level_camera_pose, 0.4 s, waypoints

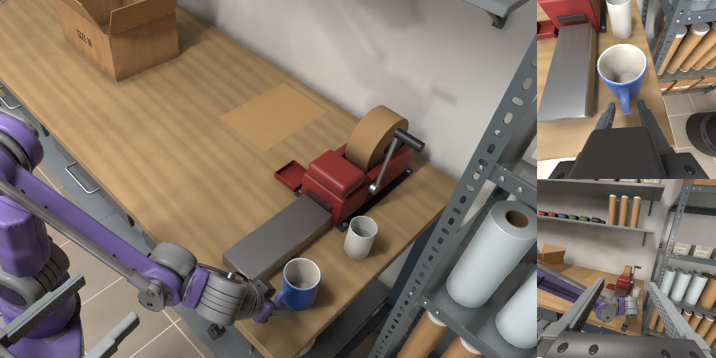R -166 517 271, 56 7 82, 83 -5 -56, 80. L 73 900 488, 46 79 42, 67 0 -74, 40. Camera 954, 4 73 68, 100 -6 0
R458629318556507582583495444080 L518725372546579542567500426040

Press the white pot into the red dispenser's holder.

L521707375544583535562500421049
